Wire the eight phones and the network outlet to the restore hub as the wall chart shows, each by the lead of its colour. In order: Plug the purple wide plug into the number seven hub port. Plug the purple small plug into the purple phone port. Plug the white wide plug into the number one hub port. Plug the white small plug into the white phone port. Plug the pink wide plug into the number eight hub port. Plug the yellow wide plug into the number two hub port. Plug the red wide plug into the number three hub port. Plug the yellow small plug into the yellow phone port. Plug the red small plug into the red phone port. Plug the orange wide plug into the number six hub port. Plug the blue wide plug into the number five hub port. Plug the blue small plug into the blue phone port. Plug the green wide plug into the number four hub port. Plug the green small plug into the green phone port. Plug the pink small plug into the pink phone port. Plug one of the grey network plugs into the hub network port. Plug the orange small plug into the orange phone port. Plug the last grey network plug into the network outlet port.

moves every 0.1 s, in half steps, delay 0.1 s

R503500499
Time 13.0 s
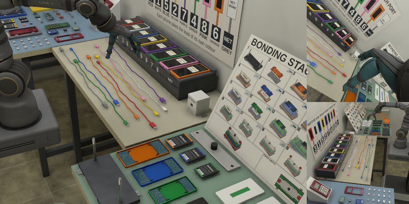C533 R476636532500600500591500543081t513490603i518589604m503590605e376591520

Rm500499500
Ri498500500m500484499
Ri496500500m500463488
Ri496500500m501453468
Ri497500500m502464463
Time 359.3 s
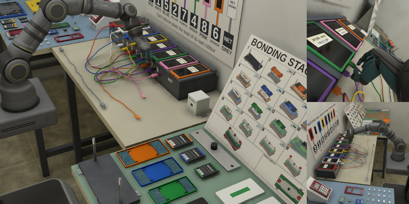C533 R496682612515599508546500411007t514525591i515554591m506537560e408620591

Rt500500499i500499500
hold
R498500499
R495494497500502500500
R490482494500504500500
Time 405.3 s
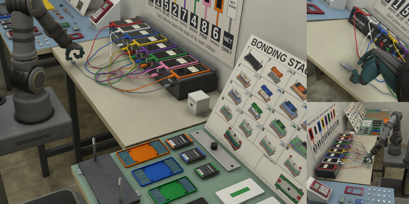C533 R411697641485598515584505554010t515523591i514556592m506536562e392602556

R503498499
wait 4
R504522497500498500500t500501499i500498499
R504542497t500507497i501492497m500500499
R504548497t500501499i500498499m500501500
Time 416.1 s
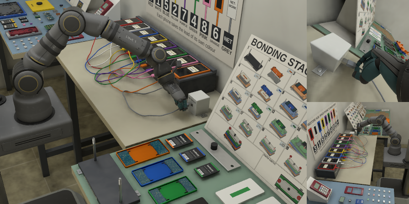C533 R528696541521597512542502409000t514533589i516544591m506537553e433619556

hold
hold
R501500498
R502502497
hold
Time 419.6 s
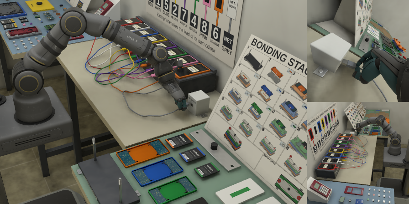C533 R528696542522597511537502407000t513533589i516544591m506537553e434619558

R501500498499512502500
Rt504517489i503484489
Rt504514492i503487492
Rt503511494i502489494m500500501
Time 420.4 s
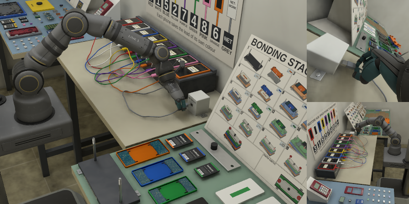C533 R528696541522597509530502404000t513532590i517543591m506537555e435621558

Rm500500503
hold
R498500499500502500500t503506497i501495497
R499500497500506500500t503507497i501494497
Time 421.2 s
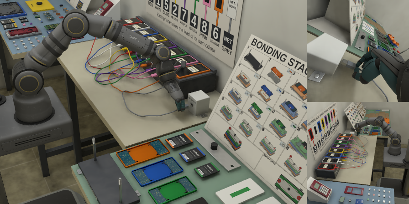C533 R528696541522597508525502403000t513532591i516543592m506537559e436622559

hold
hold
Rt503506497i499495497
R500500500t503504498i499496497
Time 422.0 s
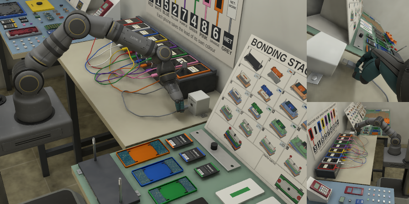C533 R527698540521598507521502402000t513532591i516544592m506537558e436622559

R479526488t503507497i501493496
R484522491
R491514495t503508496i501492495m500500499
R495510497
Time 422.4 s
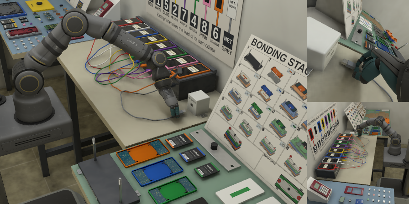C533 R522702537521598507521502402000t513532591i516544592m506537559e435621559

Rt503509495i502491494
hold
Rt503511494i502490493
hold
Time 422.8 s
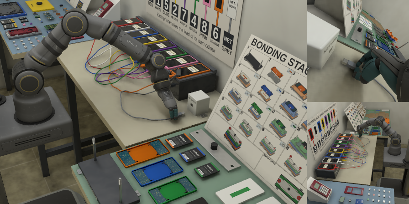C533 R522703537521598507521502402000t513532591i516544592m506537558e435621559

Rt503512493i502489492m500500499
Ri502488492
Rt503509495i501492494m499500500
R501502498t502501498i500501498m500500503
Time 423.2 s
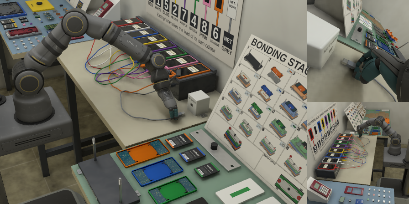C533 R522703537521598507521502402000t513532591i516544592m506537557e435621559

R501502498502498501500t502494500i499508499m500500505
R501502498502496501500t502492500i498510499
R500502500504488500500t501492500i498510500m500500503
R500502500504480500500t500496500i499504500
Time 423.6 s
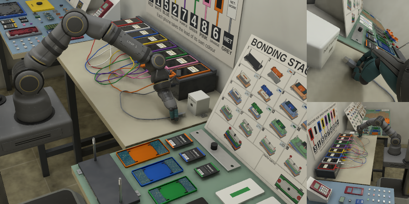C533 R522704537520598507522503402002t514528590i516550591m505537561e435621559

R501500498504480500500
R500500500502488501500
hold
hold
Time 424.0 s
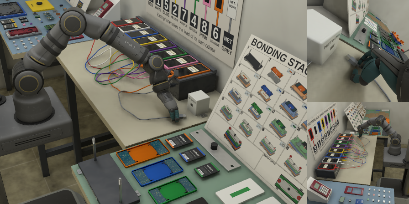C533 R522704537519597512532505405008t514524590i515554591m505537562e434619557

hold
hold
R501498498500506500500t500501500
R500500496500512500500t500505500i500496500
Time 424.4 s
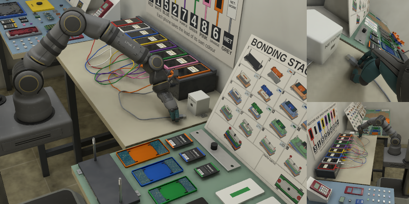C533 R522704537519597511532505405008t514525590i515554591m505537563e434619557

R500500496499516502500
R500500496499516502500i500496500
Ri500496500
R501500498500506500500i500496500
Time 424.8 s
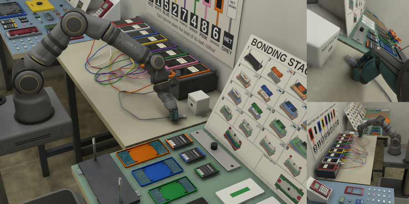C533 R522704537519598509523505403002t514529590i515551591m505537562e435621558

Rt500502500i500496500
Rt500503500i500495500
Rt500503500
Rt500499500i500499500
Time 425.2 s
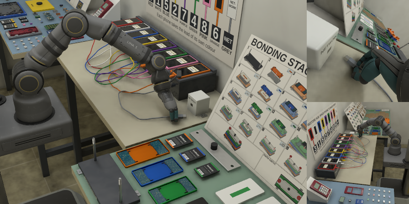C533 R522704536520598509522505402000t514530590i515547592m505537562e435621558

Rt501508496i501492496m500500499
Rt502516491i503485490m500500497
Rt504521486i505482485
Rt503518488i504484487m500500497
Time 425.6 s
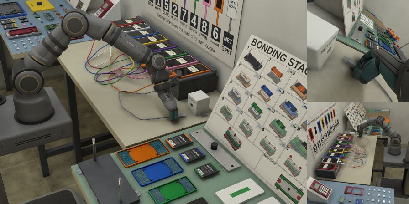C533 R522704536520598509522505402000t515532590i516544591m506537561e435621558

Rt502512494i503488492m500500497
Rt502509495i502491494
Rt502510495i502490494m500500497
Rt502511494i502489493
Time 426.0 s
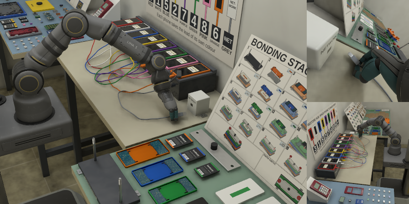C533 R522704536520598509522505402000t515535589i516542591m506537558e435621558

Rm500500497
Rt502512493i502488492
Rt502510494i502489493
R500502500t501503498i501498497m500500502
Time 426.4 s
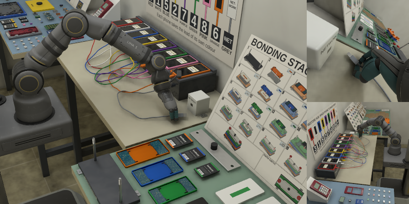C533 R522704536520598509522505402000t515535590i517542591m506537554e435621558

Rt500491500i499510500m500500505
R501500498502504501500t499486502i498515500
R502498497502506501500m500500505
R503500495500508500500t500492501i498510501m500500504
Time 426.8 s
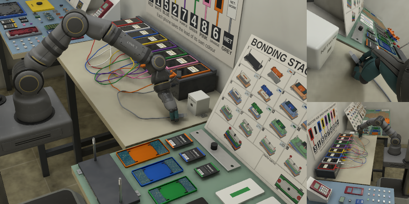C533 R522704536520598509521505402001t515529590i516550591m506537558e435621558

R502502497500508500500t500496500
Ri499502500
Ri499502501
hold
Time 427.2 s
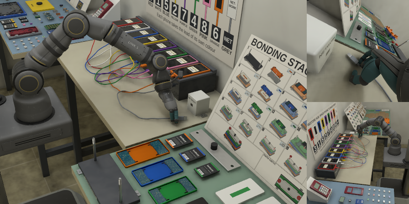C533 R522704536520598509517505402013t514521591i514558591m506537562e436622558

hold
hold
hold
hold
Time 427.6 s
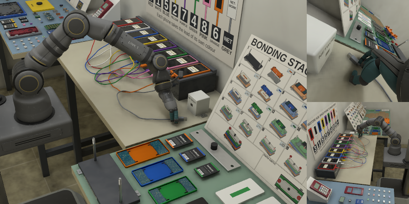C533 R522704536520598508517505402014t514521591i514558591m506537562e436622558

R500498491500504500500i499502502
R500496484500508500500
R499496477500514500500
R499498472500516500500
R499500472500516500500
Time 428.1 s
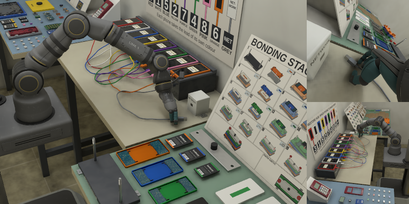C533 R522704533520598507510505401014t514521591i514559592m506537562e437622558

R499500477500512500500
R501500487500508500500
R501500494
Ri500500499
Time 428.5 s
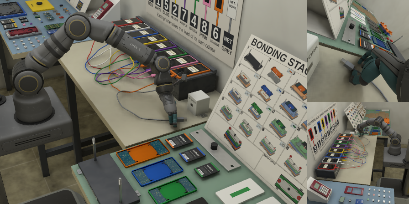C533 R522704530521598506504505400014t514521591i514559593m506537562e438623557

hold
Ri500499499
hold
hold
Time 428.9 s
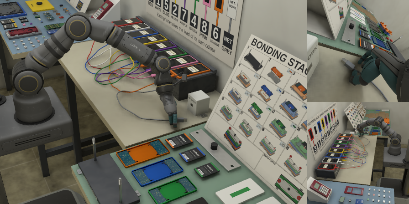C533 R522704530521598506504505400014t514520591i514558591m506537562e438623557

R499496497
R501494494
R500492491
R500494491
R500494491
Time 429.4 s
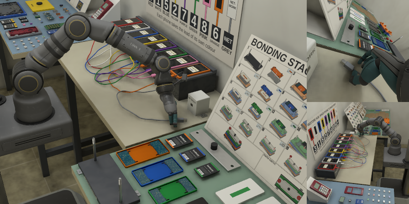C533 R522703529521598506504505400014t514520591i514558591m506537562e438623557

R500496491
R499498493
hold
hold
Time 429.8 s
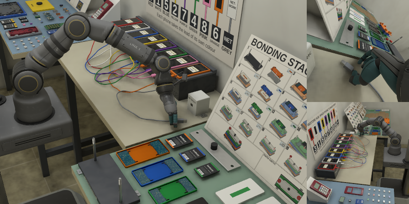C533 R522702527521598506504505400014t514520591i514558591m506537562e438623556

hold
hold
hold
hold
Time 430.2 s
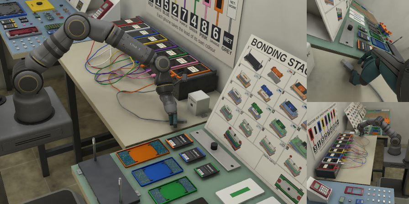C533 R522702527521598506504505400014t514520591i514558591m506537562e438623556

hold
R501498507484508500500t500501500i500499500
R501496514465514501500t500502500
R500500521454518500500t501506498i501494498m500500499
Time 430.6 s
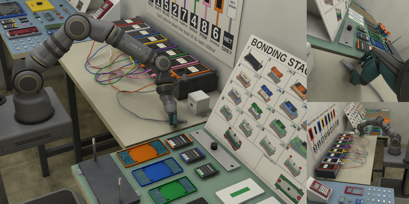C533 R522702527521598501502501400014t514521591i514558591m506537562e438623557

R500504521454516500500t500502500i500498500m499500500
R499508513469512499500t500503499i500497499
R501508507t501510496i502491496m500500498
Rt500501500i500500501m500500501
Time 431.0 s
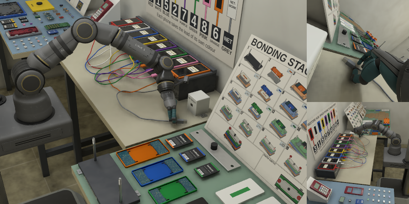C533 R522703530520595477493478403008t514525590i515554591m505537562e441630566

Rt501505498i501494498m500500499
Rt500495502i499504503m500500502
R500502500m500500501
Ri499504502
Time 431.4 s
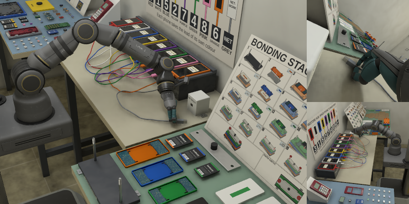C533 R522703530520595476493477403005t515527589i515552591m505536562e441632567

hold
R500500500499500502500t499497502
hold
hold
Rt499501501i500497500
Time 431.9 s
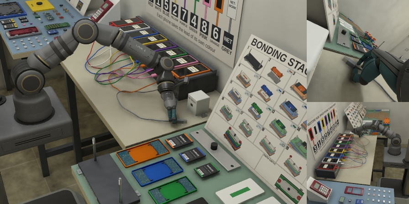C533 R522703530520595476493477403007t515526590i515554592m505536562e441632567

R500500500t500504500i501495500
Ri501495500
Ri501495500
R501502498t499503500i500495500
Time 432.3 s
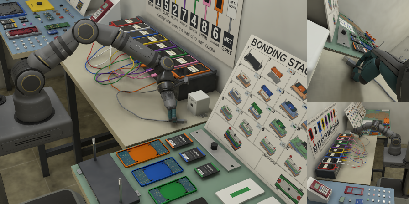C533 R522703530519595475493476403001t515529591i516548592m505536562e441632567

Ri500495500
Rt500503500i501495500
Rt500504500i500500499
Rt501507496i502492495m500500499
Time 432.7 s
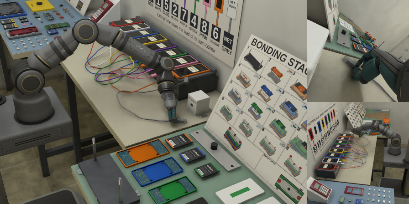C533 R522703530519595475493476403000t515530591i516545593m505536562e441632567

Rt502515490i503485489m500500497
Rt503520485i503480484
Rt503518488i501483487m500500497
Rt502514492i502486491m500500497
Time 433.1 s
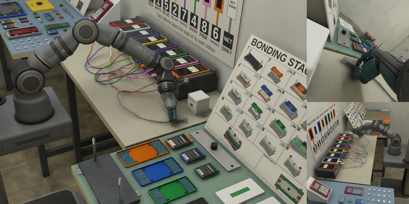C533 R522703530519595475493476403000t515533590i517544591m505537560e441632567

Rt502509495i502490494
Rt502509495i502490494m500500497
hold
Rm500500498
